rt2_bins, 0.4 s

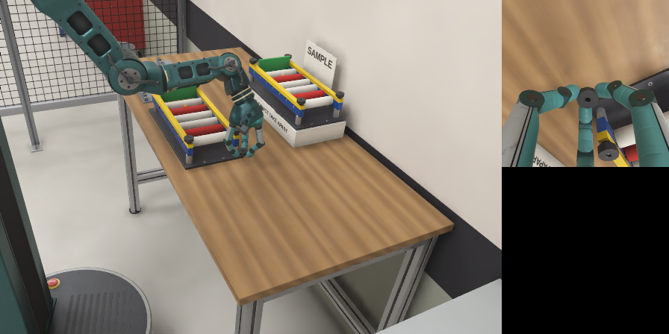R 555 83 58, 0 0 -100, -74 68 0, 23, tips 0 -18 152, 20 11 152, -16 9 152. Base. Camera 346 -976 756, 18 80 -57, 98 -17 7

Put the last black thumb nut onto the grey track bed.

0 100 168 177 128 128 173 242 128 131 127 126 126 126 130 126 126 128 128 128
